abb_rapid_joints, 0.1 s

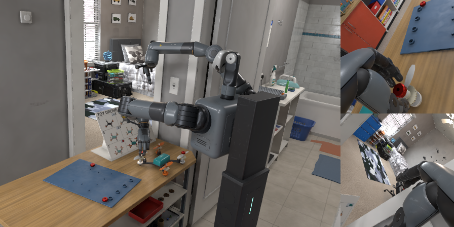R joints 142 21 -134 58 -75 70 -110, 686 -27 470, 24 -36 -90, 86 -36 37, 96, tips 17 -13 122, 29 106 123, 6 107 125, -18 107 121. L joints 79 42 -97 71 -73 99 17, 482 148 87, 2 1 -100, 90 -44 2, 33, tips 17 -22 124, 26 -72 125, 6 -71 125, -13 -40 67. Torso joints 634. Base. Camera -689 1024 828, 70 -64 -32, -65 -75 8
T_ROB_R: MoveAbsJ [141.6,21.4,-133.5,58.2,-75.4,70.4,-110.1], vmax, fine, tool0;
T_ROB_R: g_MoveTo 96.0;
T_ROB_R: Set_thumb [16.9,-12.7,121.9];
T_ROB_R: Set_index [29.1,106.0,123.5];
T_ROB_R: Set_middle [5.6,107.0,124.6];
T_ROB_R: Set_ring [-18.0,106.8,121.1];
T_ROB_L: MoveAbsJ [79.4,41.9,-96.8,71.5,-73.3,98.8,16.5], vmax, fine, tool0;
T_ROB_L: g_MoveTo 33.3;
T_ROB_L: Set_thumb [16.6,-21.9,123.7];
T_ROB_L: Set_index [25.8,-71.9,125.0];
T_ROB_L: Set_middle [5.6,-71.4,124.7];
T_ROB_L: Set_ring [-13.1,-40.0,66.5];
Set_torso [634.0];
Set_base [0.0,0.0,0.0];

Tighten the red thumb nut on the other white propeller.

T_ROB_R: Set_thumb [16.8,-12.7,121.9];
T_ROB_R: Set_index [29.1,105.9,123.5];
T_ROB_L: MoveAbsJ [74.7,46.3,-92.8,70.4,-64.5,93.9,34.1], vmax, fine, tool0;
T_ROB_L: Set_thumb [16.6,-22.0,123.7];
T_ROB_L: Set_index [26.2,-71.2,125.0];
T_ROB_L: Set_middle [5.6,-71.5,124.7];
T_ROB_L: Set_ring [-13.2,-40.0,66.6];
